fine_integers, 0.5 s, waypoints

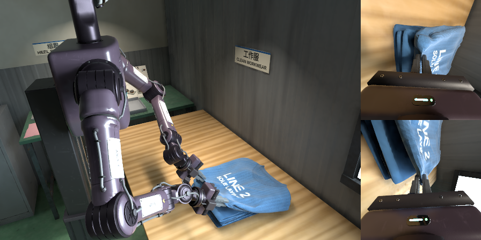R 436 -176 121, 83 13 -54, 54 9 84, 6. L 407 9 102, 60 10 -79, 78 12 61, 5. Base. Camera 146 -860 842, 18 88 -44, 97 -23 -6
43615,-17598,12133,15061,17651,9612,646,40746,938,10198,17121,20039,6812,469,0,0,0

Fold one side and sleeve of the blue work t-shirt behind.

45969,-17218,15790,15800,18651,8720,0,42944,1303,14854,16732,19763,7250,293,-2,14,2
